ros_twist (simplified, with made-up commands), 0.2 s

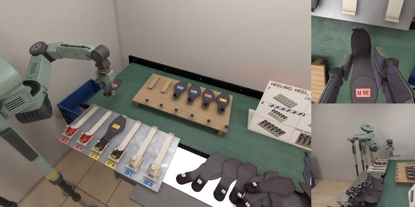R 579 -75 137, 2 0 -100, -29 96 -1, 37. Base. Camera 100 -699 783, 60 37 -70, 55 -83 3

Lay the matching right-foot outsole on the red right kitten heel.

twist: {linear: {x: -0.140, y: 0.105, z: -0.010}, angular: {x: -0.02, y: 0.01, z: 0.08}}
gripper: {position: 0.028}
cmd_vel: {linear: {x: 0.000, y: 0.000}, angular: {z: 0.00}}
